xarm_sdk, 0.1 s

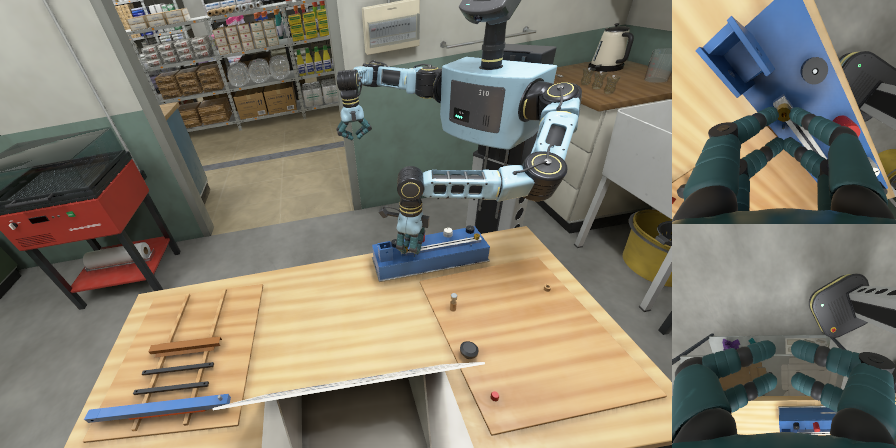R 362 -340 235, 0 0 -100, -87 50 0, 13, tips 19 -15 109, 19 14 109, -19 15 109, -19 -15 109. L 548 140 94, 0 -1 -100, -89 -45 1, 10, tips 18 13 130, 19 -13 131, -19 -6 128, -19 6 128. Base. Camera 1083 678 770, -39 -70 -60, -81 57 -14
right.set_servo_cartesian([362.2, -340.2, 234.6, -180.0, 0.1, -120.0])
right.set_gripper_position(96)
right.move_thumb(18.6, -14.7, 108.9)
right.move_index(18.6, 14.1, 108.8)
right.move_middle(-18.6, 14.8, 108.8)
right.move_ring(-18.6, -14.8, 108.7)
left.set_servo_cartesian([548.1, 140.1, 94.0, 179.6, -0.2, -63.5])
left.set_gripper_position(74)
left.move_thumb(18.4, 12.9, 130.4)
left.move_index(18.6, -13.0, 130.7)
left.move_middle(-18.6, -6.3, 127.7)
left.move_ring(-18.6, 6.1, 127.7)
base.move(0.0, 0.0, 0.0)

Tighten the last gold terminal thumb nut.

right.set_servo_cartesian([362.3, -340.4, 234.5, -180.0, 0.0, -120.0])
right.set_gripper_position(95)
right.move_thumb(18.6, -14.1, 108.8)
right.move_index(18.6, 14.2, 108.8)
right.move_middle(-18.6, 14.0, 108.4)
right.move_ring(-18.6, -14.4, 108.3)
left.set_servo_cartesian([553.8, 141.9, 95.4, 180.1, -0.1, -81.0])
left.set_gripper_position(0)
left.move_thumb(18.4, 3.9, 126.4)
left.move_index(18.6, 2.0, 123.7)
left.move_middle(-18.6, -0.3, 124.7)
left.move_ring(-18.6, 0.1, 124.7)
base.move(-0.1, 0.0, 0.0)
